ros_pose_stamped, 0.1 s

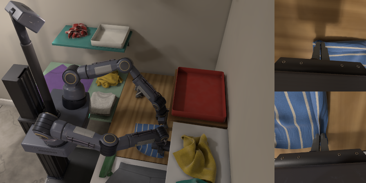R 656 -46 766, 2 10 -99, 100 -5 2, 2. L 668 156 778, 24 -1 -97, -6 -100 0, 2. Base. Camera 681 -927 2154, -13 70 -70, 99 16 -2
right_pose: {position: {x: 0.6561, y: -0.0463, z: 0.7656}, orientation: {x: -0.724, y: -0.687, z: -0.044, w: 0.030}}
right_gripper: {position: 0.0025}
left_pose: {position: {x: 0.6677, y: 0.1561, z: 0.7784}, orientation: {x: 0.992, y: -0.031, z: 0.122, w: 0.002}}
left_gripper: {position: 0.0022}
base: {forward: 0.0000, left: 0.0000, turn_left: 0.000}

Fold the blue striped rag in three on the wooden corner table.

right_pose: {position: {x: 0.6559, y: -0.0465, z: 0.7695}, orientation: {x: -0.724, y: -0.688, z: -0.047, w: 0.023}}
right_gripper: {position: 0.0041}
left_pose: {position: {x: 0.6679, y: 0.1567, z: 0.7813}, orientation: {x: 0.992, y: -0.030, z: 0.121, w: 0.002}}
left_gripper: {position: 0.0040}
base: {forward: 0.0002, left: 0.0000, turn_left: 0.000}
